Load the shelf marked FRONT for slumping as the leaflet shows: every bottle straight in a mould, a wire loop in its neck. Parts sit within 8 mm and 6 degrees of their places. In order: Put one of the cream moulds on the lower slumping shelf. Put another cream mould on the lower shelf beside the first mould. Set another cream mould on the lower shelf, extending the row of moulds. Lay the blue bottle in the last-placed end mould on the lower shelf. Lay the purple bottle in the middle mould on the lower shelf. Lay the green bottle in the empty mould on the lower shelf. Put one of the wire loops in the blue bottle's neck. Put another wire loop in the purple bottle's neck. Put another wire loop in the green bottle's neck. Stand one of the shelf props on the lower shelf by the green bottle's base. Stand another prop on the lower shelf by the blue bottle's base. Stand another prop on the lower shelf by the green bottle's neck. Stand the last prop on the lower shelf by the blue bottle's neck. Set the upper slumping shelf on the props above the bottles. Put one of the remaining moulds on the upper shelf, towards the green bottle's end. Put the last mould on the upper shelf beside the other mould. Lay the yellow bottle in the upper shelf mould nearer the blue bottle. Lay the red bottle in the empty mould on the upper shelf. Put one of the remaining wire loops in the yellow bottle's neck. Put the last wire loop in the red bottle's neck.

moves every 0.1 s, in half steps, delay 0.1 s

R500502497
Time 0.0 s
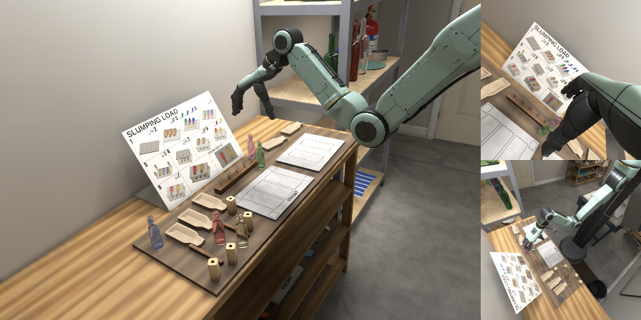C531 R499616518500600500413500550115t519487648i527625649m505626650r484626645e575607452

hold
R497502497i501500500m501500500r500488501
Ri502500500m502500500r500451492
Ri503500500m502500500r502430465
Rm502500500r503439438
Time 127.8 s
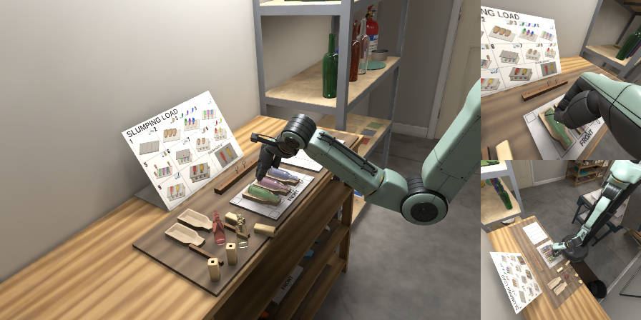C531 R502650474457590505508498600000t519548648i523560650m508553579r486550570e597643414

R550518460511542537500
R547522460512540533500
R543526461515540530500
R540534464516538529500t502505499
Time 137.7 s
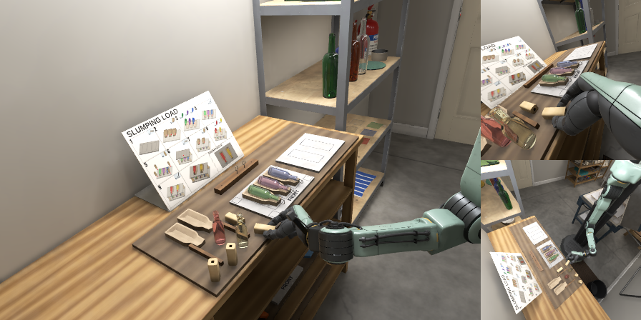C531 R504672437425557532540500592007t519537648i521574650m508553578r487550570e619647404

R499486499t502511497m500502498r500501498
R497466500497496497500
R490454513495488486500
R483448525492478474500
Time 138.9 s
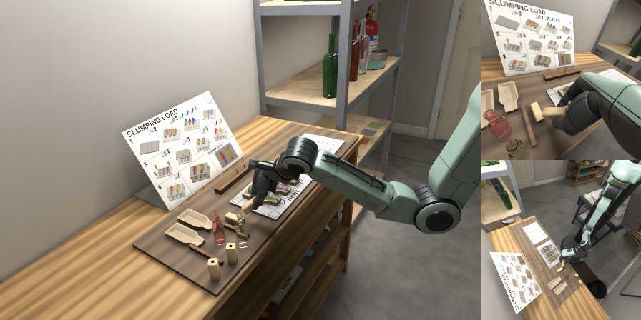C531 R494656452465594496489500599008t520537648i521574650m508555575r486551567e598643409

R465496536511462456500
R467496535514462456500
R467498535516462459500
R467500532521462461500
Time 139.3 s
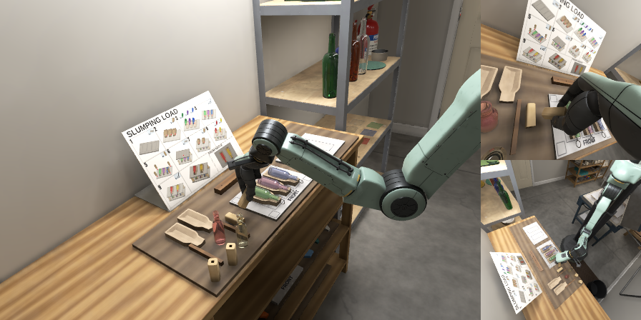C531 R489655460500600500460500592008t520537648i521574650m508555575r486551567e580636414

R467502529523462461500
R467504529526462464500
R470506529526464467500
R474508525526466472500
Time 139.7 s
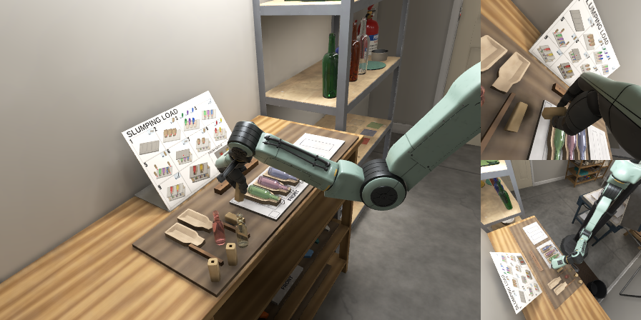C531 R483655468526594522435500576008t520537648i521574650m508555575r486551567e569629416

R478510521523470478500
R484512515519478485500
R489512508516486490500
R493512504510490493500
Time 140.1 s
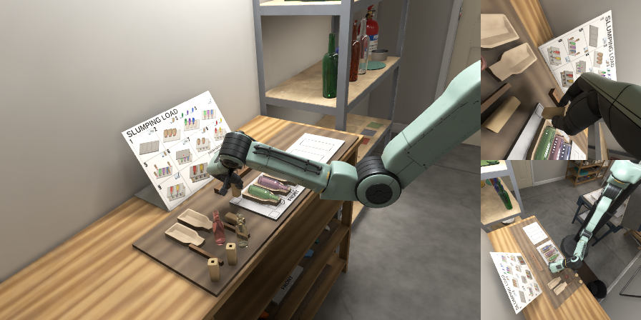C531 R479656474534584542422500562008t520537648i521574650m508555575r486551567e566627416

R494512503504494496500
R496510501
R497508500501498501500
hold
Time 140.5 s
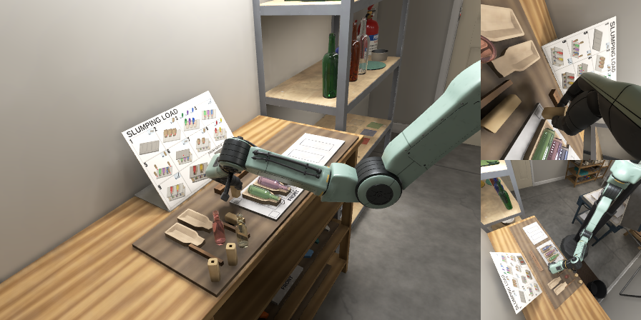C531 R478657475534582546419500559008t520537648i521574650m508555575r486551567e566627416

R497506497
hold
hold
R497502500
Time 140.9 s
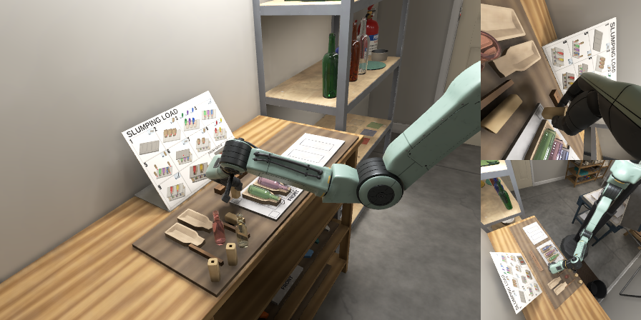C531 R478658475533582547419500559008t520537648i521574650m508555575r486551567e566627415

hold
hold
R500514500503500503500
R503524503506498506500
R503524500504498504500
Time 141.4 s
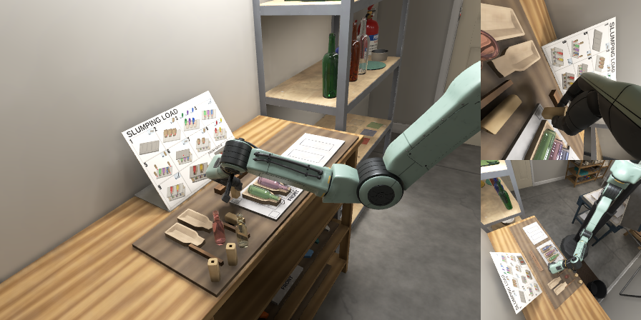C531 R478659475533582547419498559008t520537648i521574650m508555575r486551567e567628415

R500518500503498503500
R499514499
R499512499
hold
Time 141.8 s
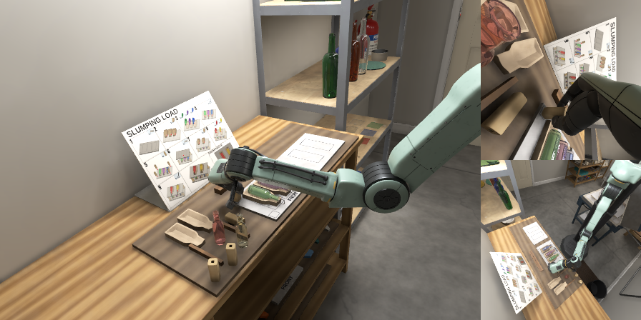C531 R479662476530581550418495557008t520537648i521574650m508555575r486551567e570630415

hold
R499506499t502509498i501492498
Rt500503499i500497499
Rt500499500i500501500
hold
Rt500499500
Rt500499500i500501500
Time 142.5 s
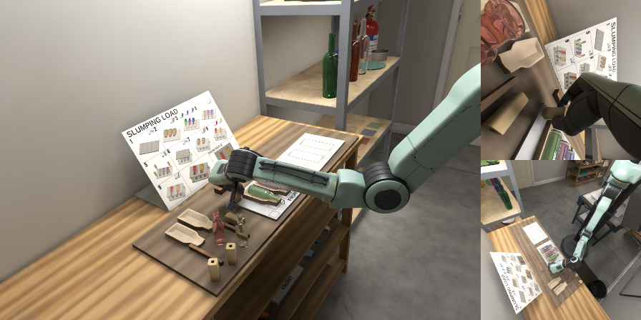C531 R479663476530581550418495557011t520535648i521576650m508555575r486551567e570630415

Rt501497500i500503500
Rt500494500i499507500m500499504r500499503
Rm500499507r500498507
Ri499504500r500497508
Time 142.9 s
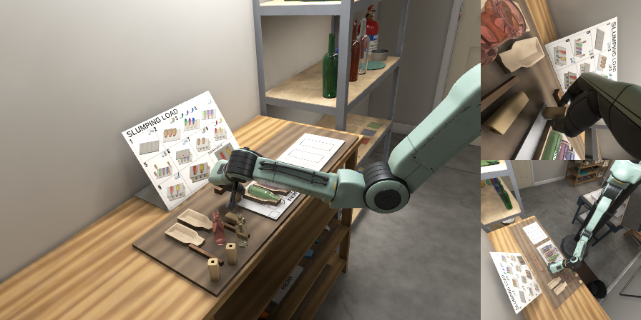C531 R479663476530581550418495557017t520531648i521580650m508554577r487550569e570630415

Rm499500507r500498508
Rm500500504
Rr500500504
Rm500500503
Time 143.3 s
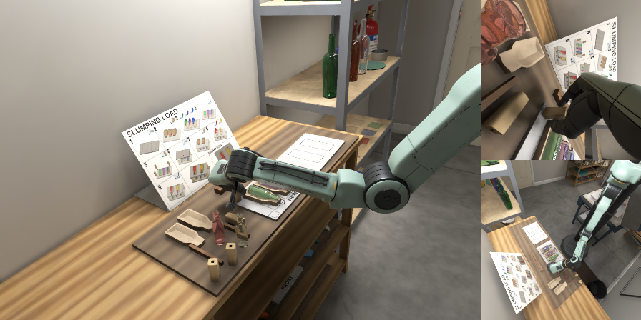C531 R479663476530581550418495557020t519529648i520583650m508553585r487548578e570630415

hold
R497500500t500499500i499502500
R497486500m500500502
R497468497
R497446491
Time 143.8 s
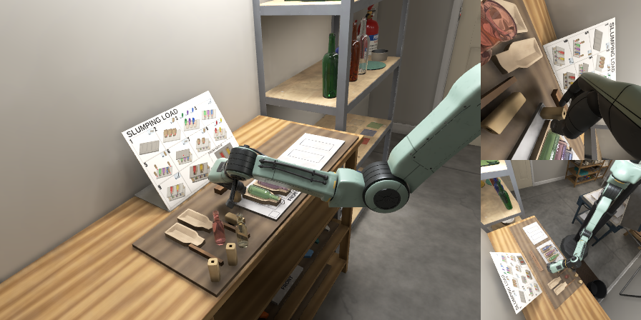C531 R479660476530581550418495557021t519528648i520585650m508553588r487548580e570630415

R495430483500498500500m500500501
R490426455496490501500
R484434426493484501500
R482454406491480503500
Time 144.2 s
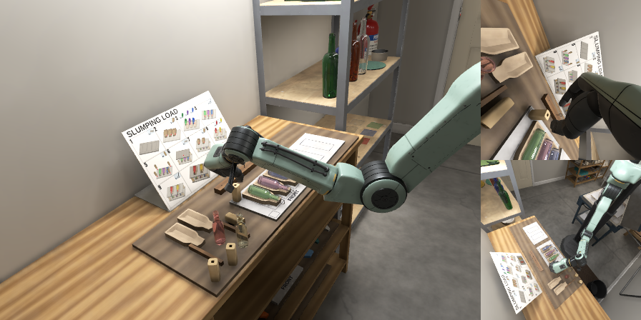C531 R478645469526583549415495553022t519528648i520585650m508553589r487548580e568629414

R481472394490478501500
R480486389490476501500
R477494389489476503500
R477504389487476501500
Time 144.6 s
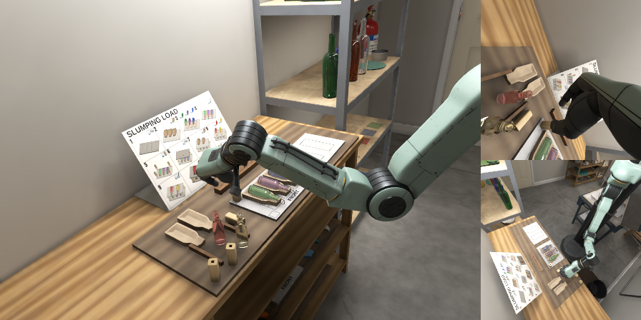C531 R474638445515587547407496537022t519528648i520585650m508553589r487548580e568629407

R478508388489476500500
R478512388489476500500
R478516391486476500500
R477524398487476498500
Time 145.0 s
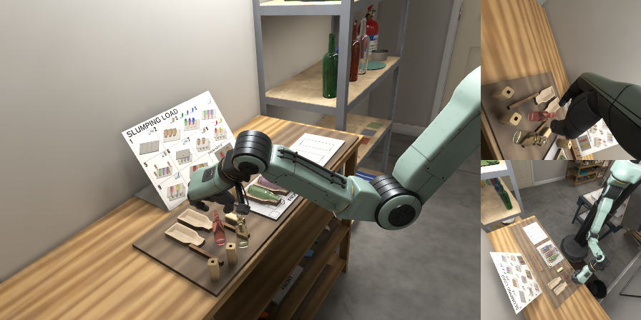C531 R470640420507591542402498519022t519528648i520585650m508553589r487548580e569629400

R479530406489478500500
R483536428492484500500
R487538452493488498500
R491534476
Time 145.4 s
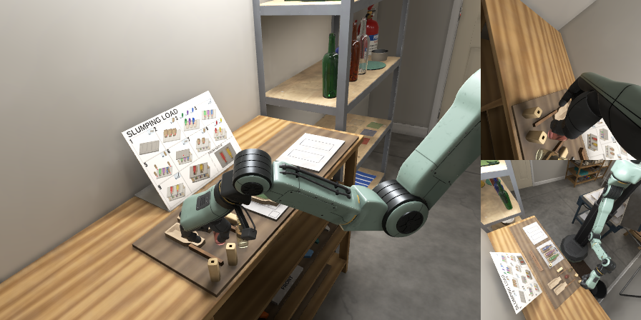C531 R466646401502593537400500504022t519528648i520585650m508553589r487548580e569629395

R495528491497498500500
R496522501497498500500
R496516507
hold
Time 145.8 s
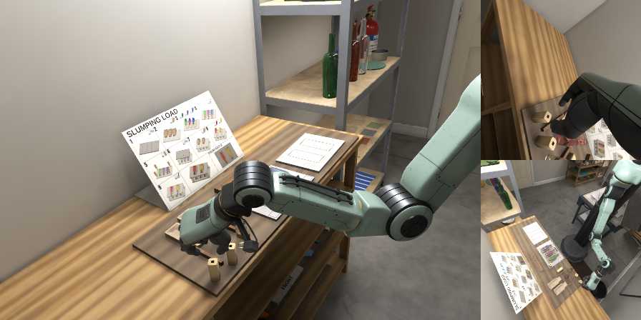C531 R466650398501594535400501502022t519528648i520585650m508553589r487548580e571630395

hold
R496504507
hold
hold
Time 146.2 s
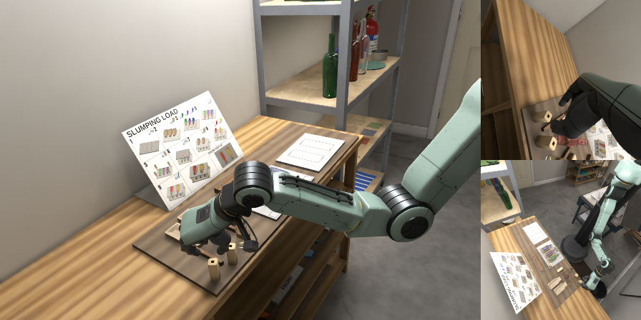C531 R466651398501594535400501502022t519528648i520585650m508553589r487548580e571631396

hold
hold
R494504494
hold
